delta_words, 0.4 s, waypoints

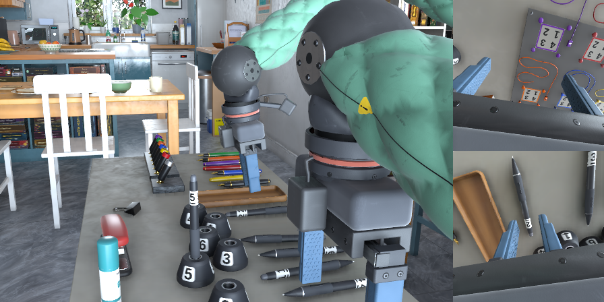R 48 274 822, 15 99 2, 20 -1 -98, 32. L 97 227 350, 0 100 0, 23 0 -97, 110. Camera 345, 0 25 97, 100 -1 0

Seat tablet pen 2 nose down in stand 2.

R right 3 down 55 away 7 tipaway 1 tipright 6 L right 0 tipaway 0
